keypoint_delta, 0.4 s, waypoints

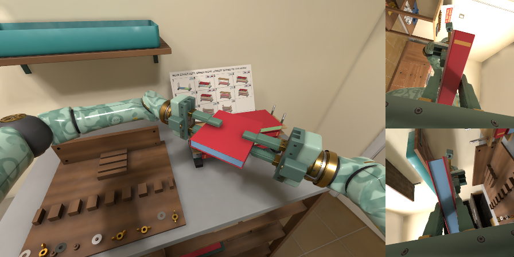R 122 245 276, -85 -1 52, -1 100 0, 22. L 56 244 320, 84 0 -54, 1 -100 1, 30. Base. Head 18 37. Camera 510, 0 60 80, 100 0 0

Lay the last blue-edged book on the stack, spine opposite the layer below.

R499500500500521501501478502 L492500504500492500500508500 B500500500 E501500
